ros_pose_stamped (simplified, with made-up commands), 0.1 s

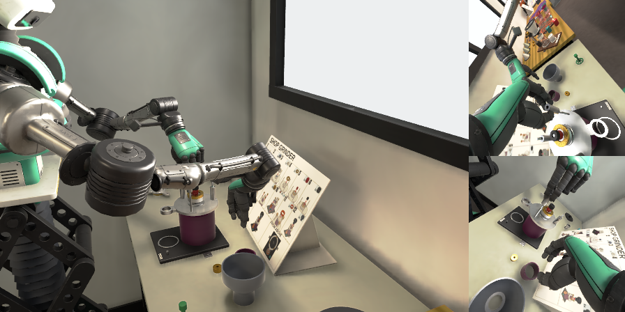R 483 -209 172, 0 0 -100, 1 100 0, 30, tips 15 24 124, 24 69 125, 6 69 125, -10 40 66, -22 39 59. L 394 -47 235, 12 1 -99, -21 98 -1, 8, tips 15 -36 124, 24 -61 125, 7 -57 125, -10 -43 56, -22 -42 51. Base. Camera 172 -972 651, 34 87 -35, 93 -37 -2
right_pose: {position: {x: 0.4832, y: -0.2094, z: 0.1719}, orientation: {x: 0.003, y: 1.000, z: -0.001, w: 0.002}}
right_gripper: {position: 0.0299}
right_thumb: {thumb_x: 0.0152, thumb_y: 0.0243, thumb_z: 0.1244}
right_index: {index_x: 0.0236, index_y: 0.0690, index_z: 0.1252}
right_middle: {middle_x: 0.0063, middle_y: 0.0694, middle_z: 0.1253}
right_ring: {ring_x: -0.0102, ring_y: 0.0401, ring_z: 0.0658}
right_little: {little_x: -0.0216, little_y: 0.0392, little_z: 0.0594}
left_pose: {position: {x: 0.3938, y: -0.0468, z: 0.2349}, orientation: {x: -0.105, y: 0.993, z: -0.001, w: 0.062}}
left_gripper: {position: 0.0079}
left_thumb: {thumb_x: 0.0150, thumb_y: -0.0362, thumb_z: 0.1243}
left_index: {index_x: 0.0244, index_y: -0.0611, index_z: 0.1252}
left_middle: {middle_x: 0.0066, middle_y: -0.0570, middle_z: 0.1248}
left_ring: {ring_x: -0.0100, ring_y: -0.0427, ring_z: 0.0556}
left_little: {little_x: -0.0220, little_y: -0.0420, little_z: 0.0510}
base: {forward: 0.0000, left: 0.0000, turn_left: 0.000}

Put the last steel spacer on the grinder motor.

right_pose: {position: {x: 0.4832, y: -0.2093, z: 0.1720}, orientation: {x: 0.003, y: 1.000, z: -0.001, w: 0.002}}
right_gripper: {position: 0.0295}
right_thumb: {thumb_x: 0.0153, thumb_y: 0.0243, thumb_z: 0.1244}
right_index: {index_x: 0.0235, index_y: 0.0686, index_z: 0.1252}
right_middle: {middle_x: 0.0062, middle_y: 0.0688, middle_z: 0.1252}
right_ring: {ring_x: -0.0103, ring_y: 0.0400, ring_z: 0.0658}
right_little: {little_x: -0.0218, little_y: 0.0395, little_z: 0.0587}
left_pose: {position: {x: 0.3939, y: -0.0469, z: 0.2295}, orientation: {x: -0.105, y: 0.993, z: -0.001, w: 0.061}}
left_gripper: {position: 0.0000}
left_thumb: {thumb_x: 0.0158, thumb_y: -0.0474, thumb_z: 0.1201}
left_index: {index_x: 0.0228, index_y: -0.0552, index_z: 0.1232}
left_middle: {middle_x: 0.0064, middle_y: -0.0527, middle_z: 0.1227}
left_ring: {ring_x: -0.0101, ring_y: -0.0426, ring_z: 0.0557}
left_little: {little_x: -0.0217, little_y: -0.0420, little_z: 0.0510}
base: {forward: -0.0001, left: 0.0000, turn_left: 0.000}
